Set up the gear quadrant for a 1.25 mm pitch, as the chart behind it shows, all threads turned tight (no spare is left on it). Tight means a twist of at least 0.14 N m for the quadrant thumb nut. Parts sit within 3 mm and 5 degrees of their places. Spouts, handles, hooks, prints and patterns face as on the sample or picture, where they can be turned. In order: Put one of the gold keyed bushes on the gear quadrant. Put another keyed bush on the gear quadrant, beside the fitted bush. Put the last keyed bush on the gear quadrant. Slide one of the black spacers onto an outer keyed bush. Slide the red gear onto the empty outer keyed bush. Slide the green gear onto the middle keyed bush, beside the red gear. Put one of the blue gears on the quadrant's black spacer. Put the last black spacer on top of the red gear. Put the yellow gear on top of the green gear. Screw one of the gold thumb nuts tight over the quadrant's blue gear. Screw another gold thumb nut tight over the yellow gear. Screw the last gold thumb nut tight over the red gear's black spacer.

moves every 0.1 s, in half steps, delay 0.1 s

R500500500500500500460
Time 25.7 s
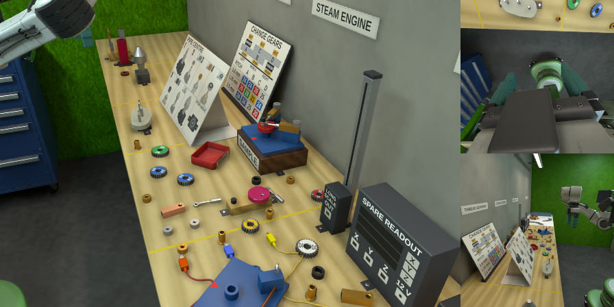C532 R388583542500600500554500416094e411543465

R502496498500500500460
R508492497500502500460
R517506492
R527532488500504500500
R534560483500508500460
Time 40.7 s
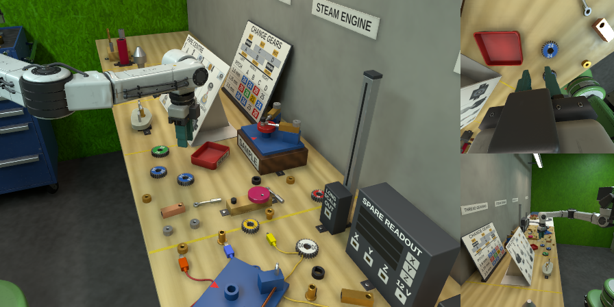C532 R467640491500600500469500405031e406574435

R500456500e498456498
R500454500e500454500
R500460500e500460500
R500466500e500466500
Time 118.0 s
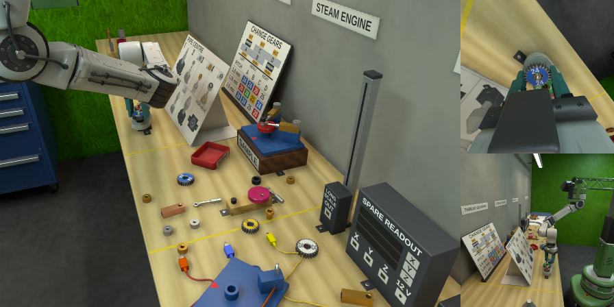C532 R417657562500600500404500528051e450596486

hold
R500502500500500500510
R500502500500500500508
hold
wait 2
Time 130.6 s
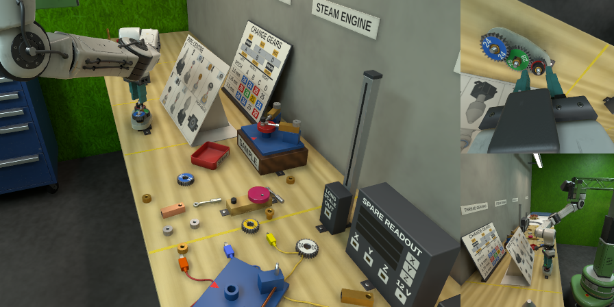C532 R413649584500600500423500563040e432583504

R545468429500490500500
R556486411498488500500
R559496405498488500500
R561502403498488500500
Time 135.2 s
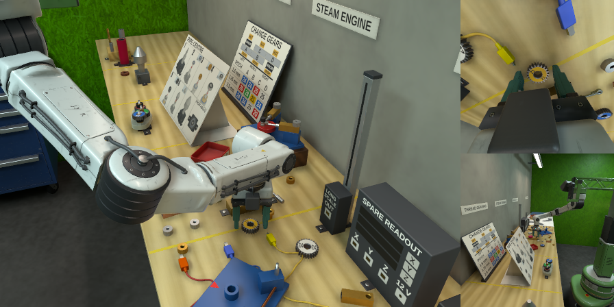C532 R512668429500600500400500500061e462587368

R500500500
R502500500500500500473e496506501
hold
hold
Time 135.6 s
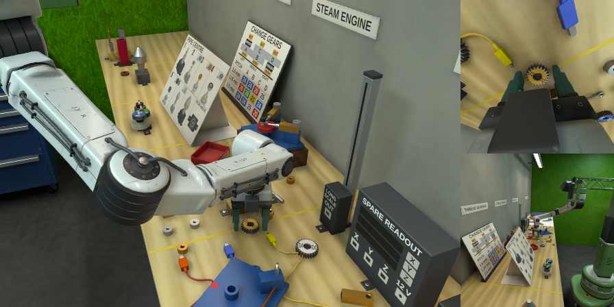C532 R512669430500600500400500500061e462588368

R498498500
hold
hold
hold
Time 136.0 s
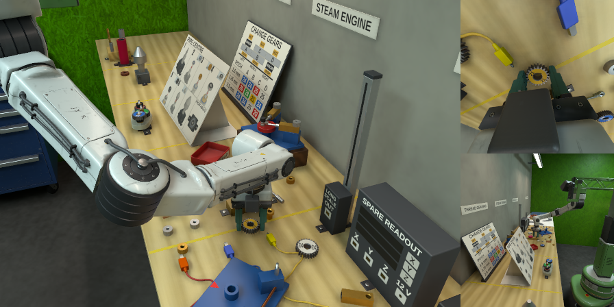C532 R512669430500600500400500500045e462588368

hold
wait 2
R500482500
R498462500
R495436507500498500500
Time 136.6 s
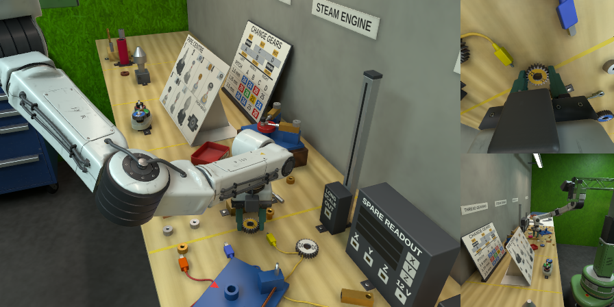C532 R512668430500600500400500500045e462588367

R489420520500496500500
R472420544
R455434567500496502500e523482517
R445456583500496500500e527498533
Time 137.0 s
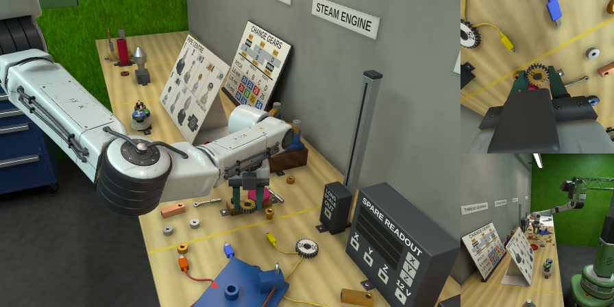C532 R509653434500600500400500498045e464580366

R440476591500496500500
R437488596500496500500
R437494596500496502500
R437496594500496500500
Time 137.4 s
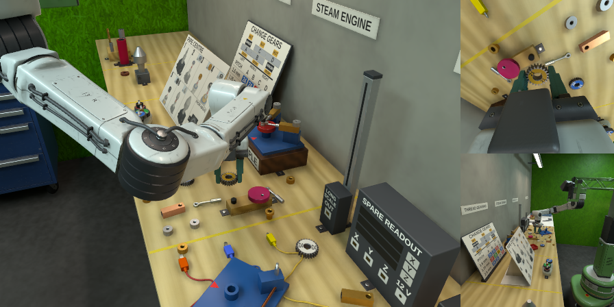C532 R495646455500600500400500494045e473581378

R437496594500496500500e533520574
R437494596500496500500e530522583
R437494596500496502500e529518589
R439494596502494500500e525514593
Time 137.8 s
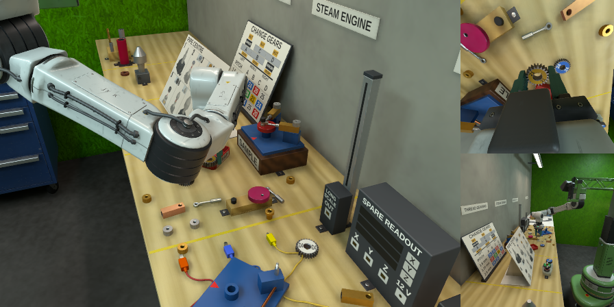C532 R482646476500600500400500492045e480585396

R437496594e520514596
R437494594500496500500e515512603
R437494596500496500500
R437494596500496500500
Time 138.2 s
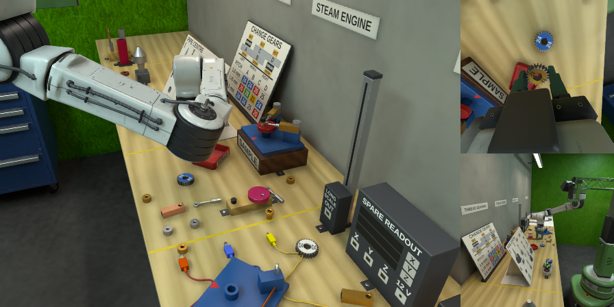C532 R468645496500600500401500488045e483587418

R437496594502496500500
R437494594502496500500
R437494594500496500500
R439494596500496500500e477502608
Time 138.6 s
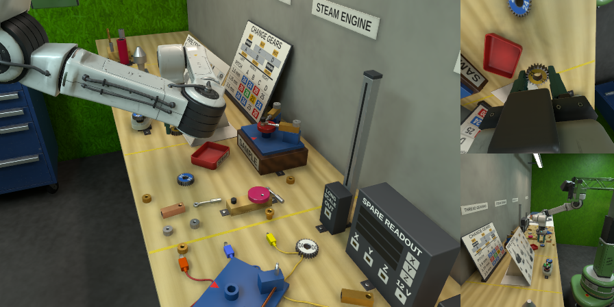C532 R455644516500600500401500485045e482587441

R438496594502494500500
R437494594
R437492596502496500500
R437494596500496500500
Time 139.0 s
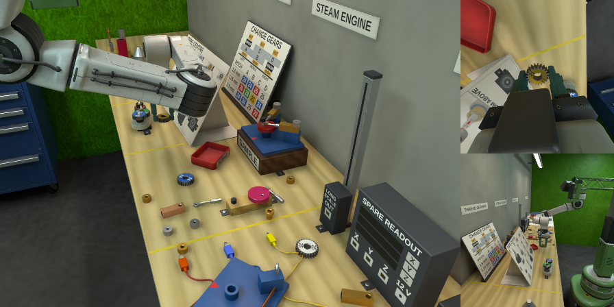C532 R443643534500600500402500483045e477587458

R437496594500496500500
R438496594502496500500
R438496594502496500500
R438502594502496500500e425488583
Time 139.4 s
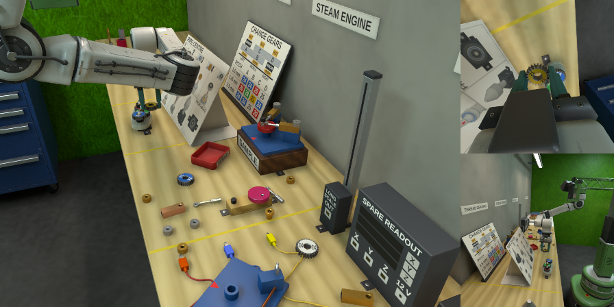C532 R430642554500600499402500480045e465583480

R444512589502496500500e420492576
R459526564502496500500
R477536540
R492538517502498500500
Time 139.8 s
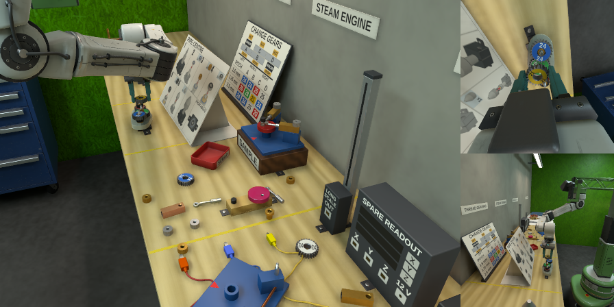C532 R418645571500600499403500477045e449581495

R499532506
R500518500
hold
R502500498
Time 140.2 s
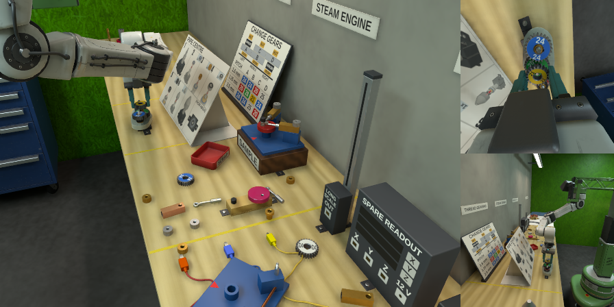C532 R416652574500600500403500476045e446583497

hold
R500500500
hold
hold
hold
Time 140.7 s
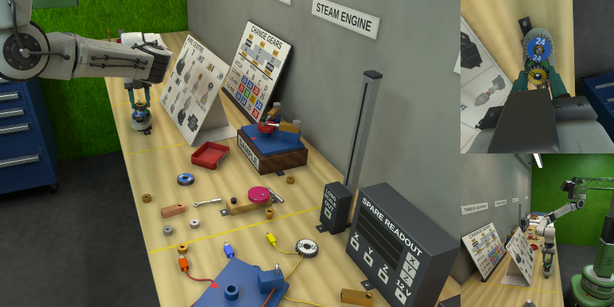C532 R416652574500600500403500476045e446583497

R500500500
R500502500
R500506500
R500510500
R500510500
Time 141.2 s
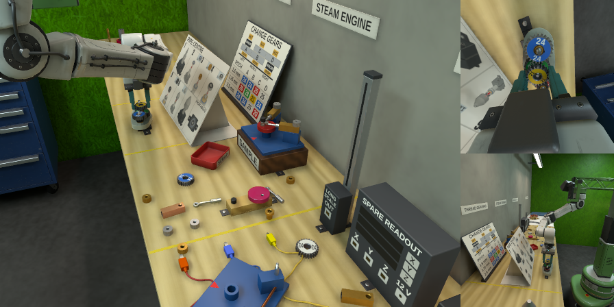C532 R417653574500600500403500476045e445584497

R500510500
R500510500500498500500
R500510498
R500510498500496500500
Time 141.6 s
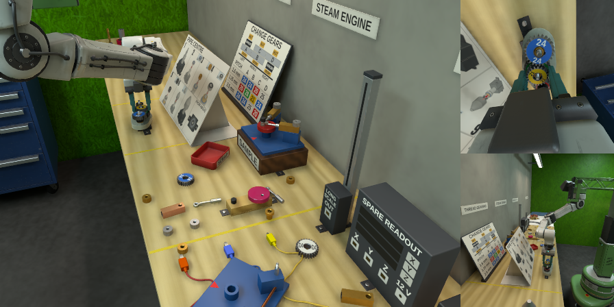C532 R416656574500600500403500475045e445585497

hold
R500502500
hold
hold
R500500500500500500510
R500500500500500500509
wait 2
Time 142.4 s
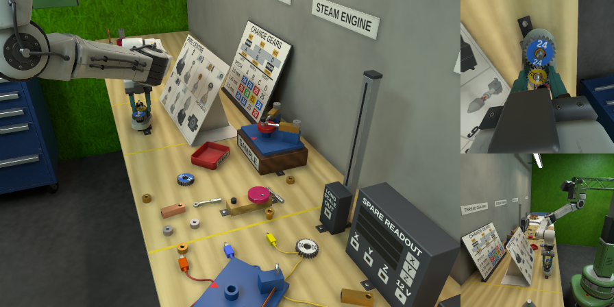C532 R417657574500600500404500474045e444585497

hold
hold
hold
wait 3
R500484500
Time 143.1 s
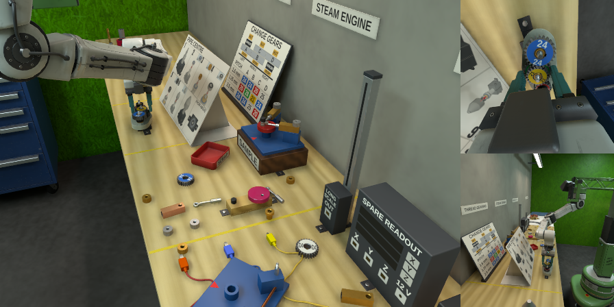C532 R417657574500600500403500474054e444585497

R500466500500500500485
R503448495
R512442484500498500500
R531450461500496500500
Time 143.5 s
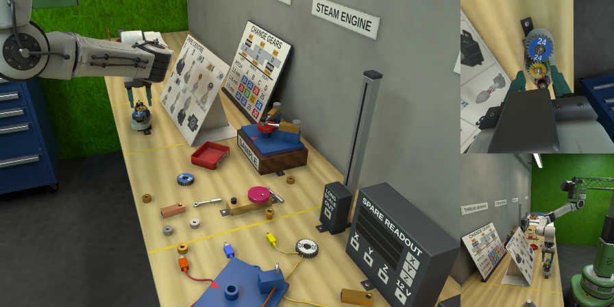C532 R417649573500600500404500474054e446583497

R550466438498494500500
R564480422498492500500e573512429
R567490416498492500500
R569498414500494500500
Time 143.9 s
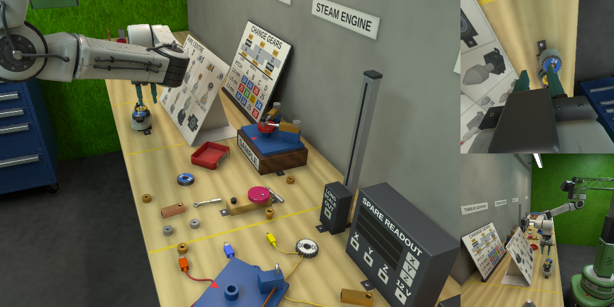C532 R428643560500600500405500469039e460582486

R569500414500492500500
R569500416498492500500
R569500418498492500500
R571500417498494500500
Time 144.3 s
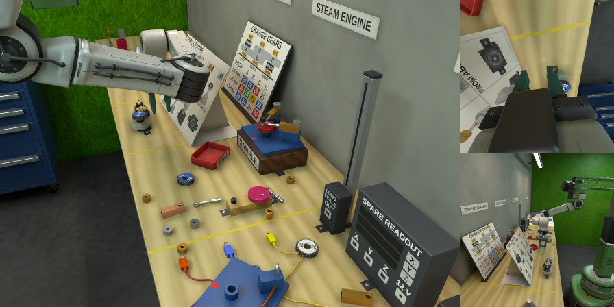C532 R445643540500600500407500463039e476584463

R573498419498494500500e537504406
R576498421498492500500e529504407
R578500424500492500500
R583500428500492500500
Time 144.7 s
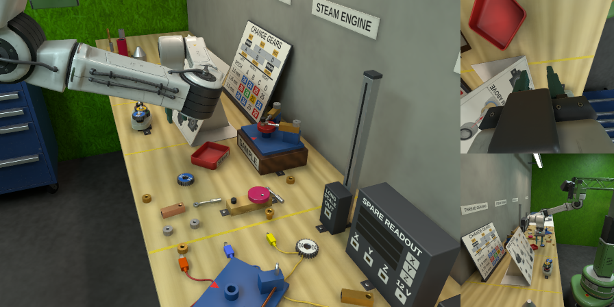C532 R459642525500600500409500459039e481584448

R583500432498494500500
R586498435498494500500
R590498437500492500500
R593498440500492500500
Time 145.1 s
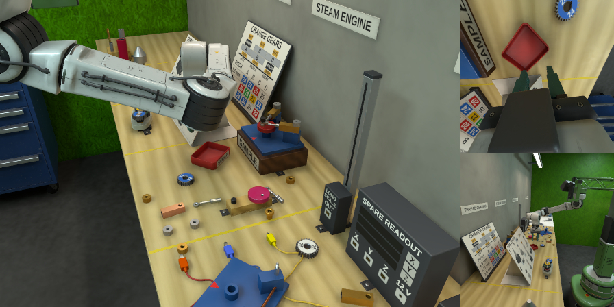C532 R479642509500600500411500453039e486581426

R593498444500494500500e502492445
R596498448500494500500
R596500450500492500500
R598498454500492498500
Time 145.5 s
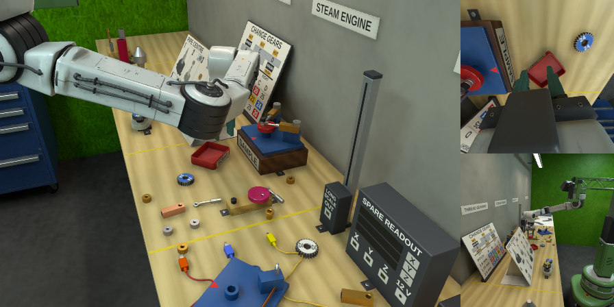C532 R497642499499600500414500450039e486580418

R599498458500492498500
R601498457500494500500
R599500458500494500500
R599504458500492500500
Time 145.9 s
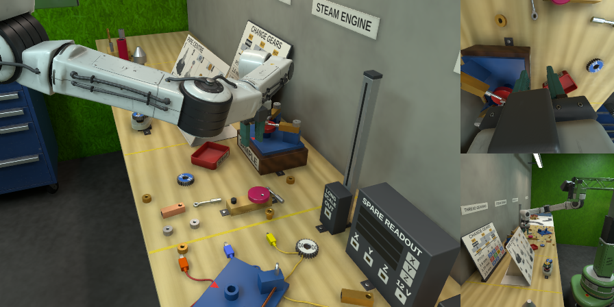C532 R521642488499600500417500445039e487575413

R597510460500492498500
R592528463500492498500
R582546466500492498500
R557560476500494498500
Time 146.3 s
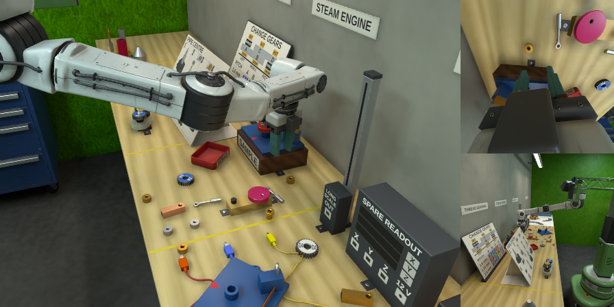C532 R541648480499600500420500440039e488575419

R531562488500496498500
R510548497
R502528500500498500500
R500512500
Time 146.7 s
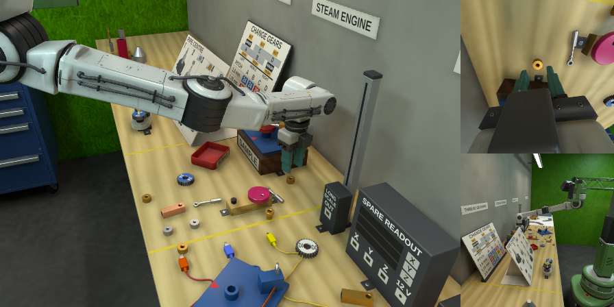C532 R545658478500600500422500438039e487579423

hold
hold
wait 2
R500512500
R498526500
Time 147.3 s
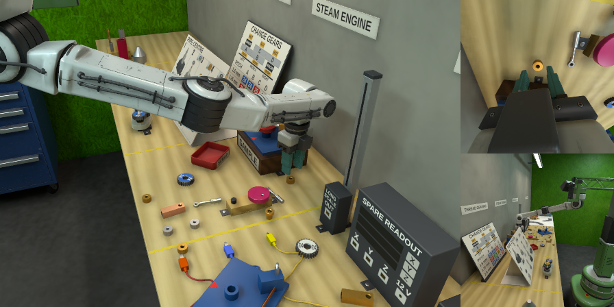C532 R545658478500600500422500438039e486580424

R498534498
R498536500
R498534500
R498528500
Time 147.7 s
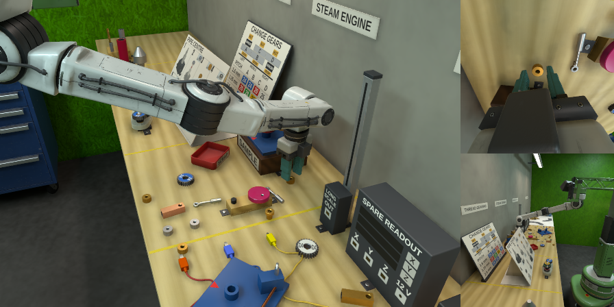C532 R545666478499600500422500438039e485583427

R500516498
R500506500
hold
R500498500500500498474
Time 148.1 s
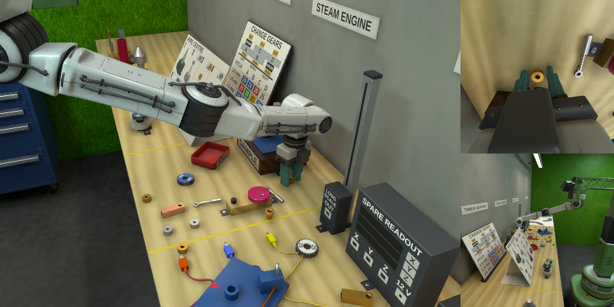C532 R545669478500600500422500438039e485584428

hold
R500500500500500500500
R500500500
hold
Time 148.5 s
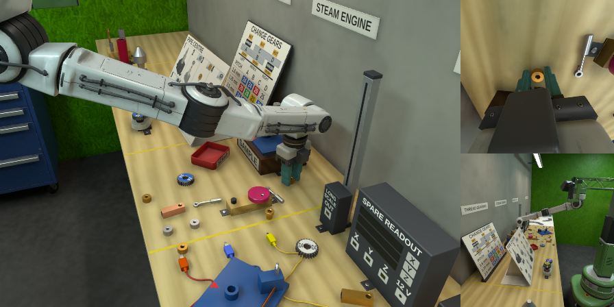C532 R545669478500600500422500438026e485584428

hold
hold
hold
R498482500
R498464500500498500500
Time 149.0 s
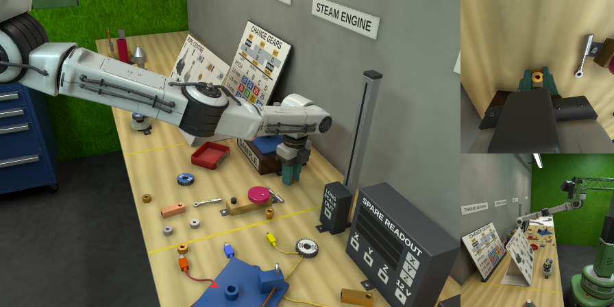C532 R545668478500600500422500438024e485584427

R498438500500490500500
R491420505500478500500
R472408514500470500500e511466460
R452412521500466502500
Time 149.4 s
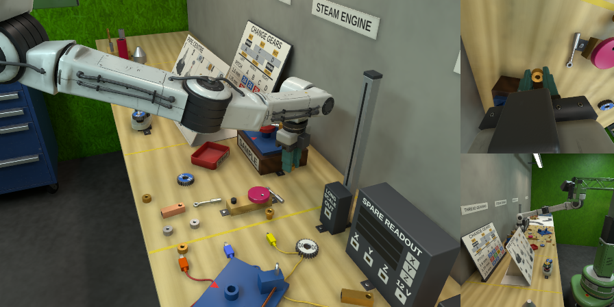C532 R542652480501600500431500428024e487577420

R432432532500464502500
R415454540500464500500
R403478546500464500500
R402490548500466502500
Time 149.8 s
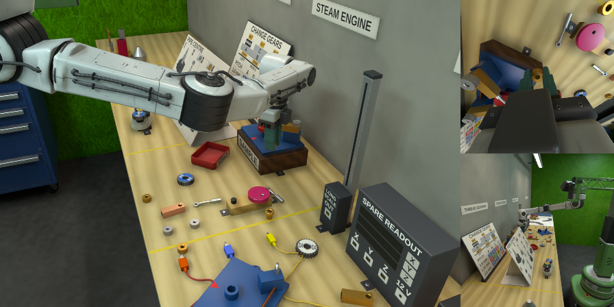C532 R525642488501600500453501412024e488574414

R402498550500464502500
R400500550500464502500
R400500550500464500500
R402502550500464500500e501508532
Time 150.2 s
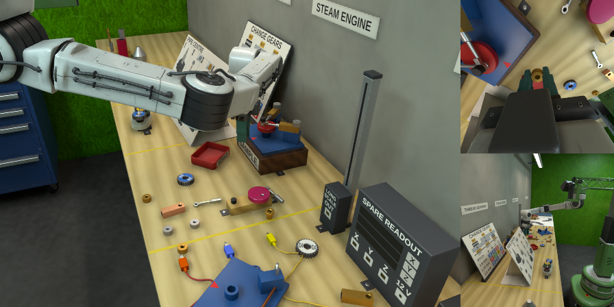C532 R504642498501600500477500403024e488574417

R404502552500464502500e499510538
R405500554500466502500e499510549
R405498556500466500500e498506557
R405500558500464500500e495504565
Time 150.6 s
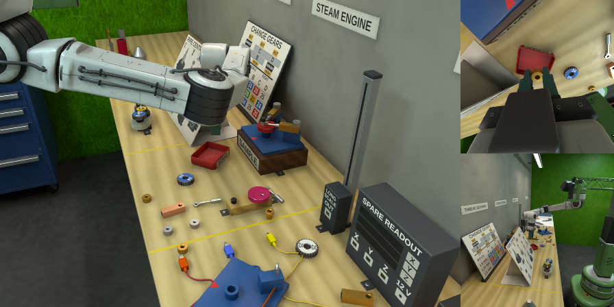C532 R484642510500600500503500400024e488576427

R407500560500464500500e494500570
R408500562500464500500e490502574
R410500563500464500500
R412500565500464502500
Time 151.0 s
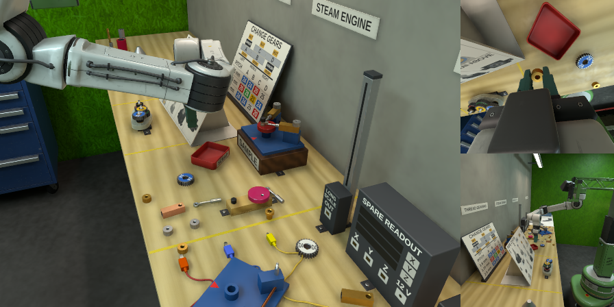C532 R464642523500600500529500404024e485576443

R413500567500464502500
R415500569500466500500
R415498571500466500500
R417498572502464500500e458500589
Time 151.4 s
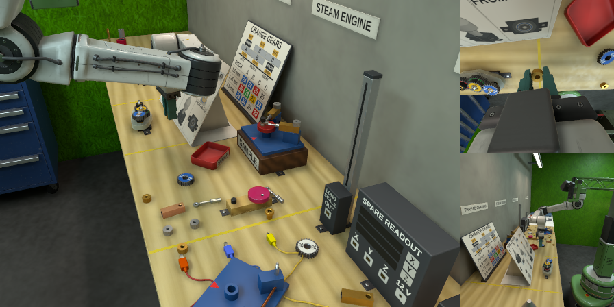C532 R446642537500600499553500415024e479575462

R417500572502464500500e452502586
R417502570500464500500e445500584
R417504570500464500500
R419510568502466500500
